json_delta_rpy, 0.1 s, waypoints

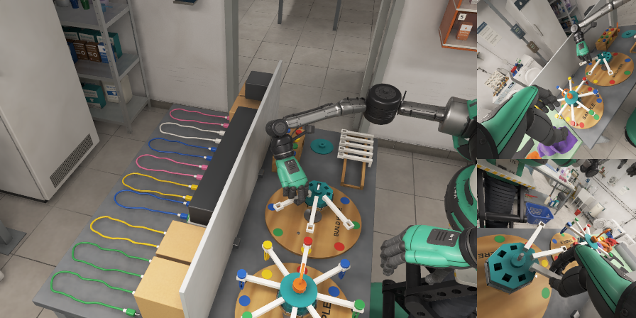R 515 7 144, -5 2 -100, -65 76 5, 6, tips 15 36 124, 24 56 125, 7 58 125, -10 43 56, -22 42 51. L 267 355 417, 0 0 -100, -94 35 0, 46, tips 15 -16 125, 21 -77 126, 4 -77 125, -12 -78 122, -28 -80 109. Base. Camera 451 790 1023, 22 -70 -68, -96 -29 -1

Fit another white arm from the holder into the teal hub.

{"right": {"position": {"x": -0.5, "y": 0.1, "z": -7.9}, "rotation": {"roll": 0.5, "pitch": -0.5, "yaw": 0.0}, "grip": 0.00, "thumb": {"thumb_x": 2.9, "thumb_y": 21.4, "thumb_z": -8.4}, "index": {"index_x": -2.6, "index_y": -11.3, "index_z": -4.2}, "middle": {"middle_x": -1.3, "middle_y": -8.4, "middle_z": -4.0}, "ring": {"ring_x": -0.2, "ring_y": -0.6, "ring_z": -0.2}, "little": {"little_x": 0.5, "little_y": -0.4, "little_z": 0.3}}, "left": {"position": {"x": 0.0, "y": 0.0, "z": -0.1}, "rotation": {"roll": 0.0, "pitch": 0.3, "yaw": -0.2}, "thumb": {"thumb_x": 0.1, "thumb_y": 0.1, "thumb_z": 0.0}, "index": {"index_x": 0.0, "index_y": 0.2, "index_z": 0.0}, "middle": {"middle_x": 0.0, "middle_y": 0.7, "middle_z": 0.0}, "ring": {"ring_x": 0.0, "ring_y": 0.2, "ring_z": 0.0}, "little": {"little_x": 0.1, "little_y": -0.5, "little_z": 0.1}}, "base": {"forward": 0.0, "left": 0.1, "turn_left": 0.0}}
